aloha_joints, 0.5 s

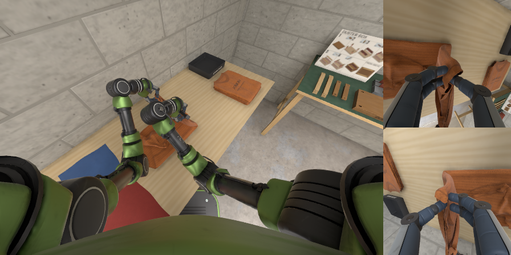R joints -49 26 108 -67 -104 -128, 520 51 222, 35 -21 -91, -72 57 -41, 2, tips 0 -8 142, 12 10 145, -12 11 145. L joints 10 22 113 43 -84 149, 639 205 222, 31 -26 -91, 72 -56 40, 0, tips 0 6 142, 12 -7 144, -12 -7 144. Torso joints 570. Base. Head 0 58. Camera 102 2 761, 53 0 -85, 0 -100 0
[0.182, 0.391, 1.980, 0.745, -1.473, 2.600, 0.00, 0.000, 0.006, 0.142, 0.012, -0.007, 0.144, -0.012, -0.007, 0.144, -0.859, 0.446, 1.881, -1.175, -1.812, -2.241, 0.01, 0.000, -0.008, 0.142, 0.012, 0.010, 0.145, -0.012, 0.011, 0.145, 0.570, 0.000, 0.000, 0.000, 0.000, 1.012]

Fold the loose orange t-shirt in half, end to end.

[0.186, 0.390, 1.983, 0.748, -1.476, 2.599, 0.00, 0.000, -0.011, 0.133, 0.012, 0.007, 0.138, -0.012, 0.007, 0.138, -0.864, 0.448, 1.880, -1.179, -1.814, -2.240, 0.00, 0.000, 0.007, 0.134, 0.012, -0.005, 0.139, -0.012, -0.004, 0.138, 0.570, 0.000, 0.000, 0.000, 0.000, 1.012]
